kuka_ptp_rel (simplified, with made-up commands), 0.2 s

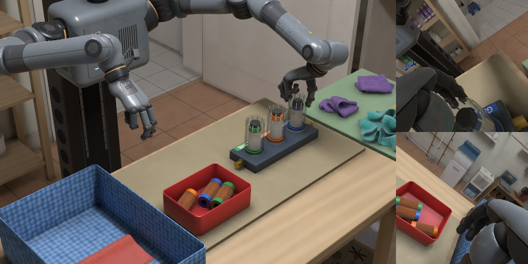R joints 73 88 -52 113 -100 73 -134, 537 -206 1078, 0 0 -100, 100 0 0, 48, tips 17 14 124, 26 79 125, 6 79 125, -13 40 66. L joints 95 50 -104 47 133 -115 -155, 590 349 979, 0 0 -100, 98 20 0, 52, tips 17 -11 124, 26 -79 125, 6 -79 125, -14 -42 57. Torso joints 611. Base. Camera 1737 -1019 1990, -64 54 -54, 65 76 -1

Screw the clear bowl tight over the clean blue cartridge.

R: GRIP(48.2)
L: PTP_REL {A1 -0.24, A2 0.21, A3 0.50, A4 -0.78, A5 1.08, A6 0.04, A7 2.47}
L: GRIP(53.5)
L: SET_thumb({thumb_x -0.1, thumb_y 2.4, thumb_z 0.0})
L: SET_index({index_x 0.1, index_y -2.7, index_z 0.1})
L: SET_middle({middle_x 0.0, middle_y -2.8, middle_z 0.2})
